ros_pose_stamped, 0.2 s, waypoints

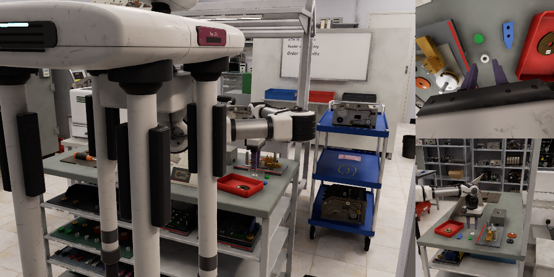R 699 -115 53, 1 0 -100, -100 2 -1, 33. Base. Camera -632 -476 514, 89 38 -25, 40 -92 1
pose: {position: {x: 0.6994, y: -0.1147, z: 0.0532}, orientation: {x: -0.701, y: 0.713, z: -0.004, w: 0.001}}
gripper: {position: 0.0331}
base: {forward: 0.0000, left: 0.0000, turn_left: 0.000}

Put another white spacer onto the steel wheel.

pose: {position: {x: 0.6995, y: -0.1147, z: 0.0482}, orientation: {x: -0.701, y: 0.713, z: -0.001, w: 0.000}}
base: {forward: 0.0000, left: 0.0002, turn_left: 0.000}
